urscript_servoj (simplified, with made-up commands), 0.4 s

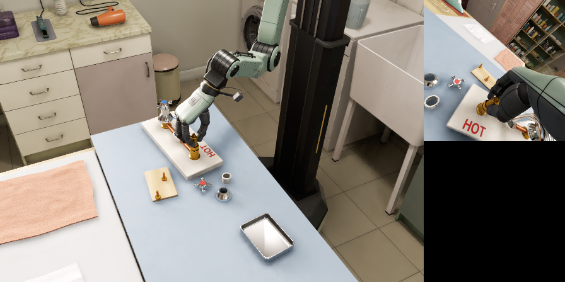R joints -33 13 105 -19 -86 28, 579 265 101, -1 0 -100, 100 2 -1, 11, tips 20 39 148, 31 69 150, 8 70 149, -13 50 69. Torso joints 798. Base. Camera 1003 1190 957, -36 -67 -65, -88 47 0
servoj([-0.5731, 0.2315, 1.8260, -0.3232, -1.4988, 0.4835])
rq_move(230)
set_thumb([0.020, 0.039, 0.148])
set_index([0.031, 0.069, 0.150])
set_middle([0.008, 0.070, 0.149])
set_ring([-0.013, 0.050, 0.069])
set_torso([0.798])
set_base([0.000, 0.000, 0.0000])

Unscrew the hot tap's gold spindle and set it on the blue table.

servoj([-0.4185, 0.2235, 1.8359, 0.0956, -1.4228, -0.1458])
rq_move(255)
set_thumb([0.021, 0.059, 0.141])
set_index([0.029, 0.058, 0.146])
set_middle([0.008, 0.061, 0.145])
set_ring([-0.013, 0.052, 0.068])
set_base([0.000, 0.000, 0.0002])
